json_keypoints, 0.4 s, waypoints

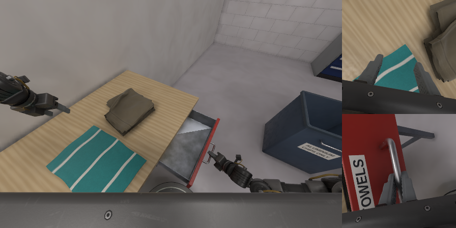R 373 -251 692, 71 36 -60, -34 -57 -75, 12. L 448 507 1019, 33 8 -94, 23 -97 0, 61. Base. Head 0 52. Camera 126 0 1417, 62 0 -79, 0 -100 0
{"right": {"points": [288.0, -294.5, 763.9, 378.5, -241.7, 703.4, 367.7, -259.9, 679.7]}, "left": {"points": [407.8, 498.1, 1131.9, 457.0, 468.3, 1019.2, 438.3, 546.7, 1019.0]}, "base": [0.0, 0.0, 0.000], "head": [0.002, 0.907]}

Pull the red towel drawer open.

{"right": {"points": [280.6, -305.1, 765.0, 369.3, -255.9, 700.0, 362.3, -267.5, 684.9]}, "left": {"points": [407.2, 498.1, 1132.0, 456.8, 468.2, 1019.4, 438.0, 546.6, 1019.2]}, "base": [0.0, 0.0, 0.001]}
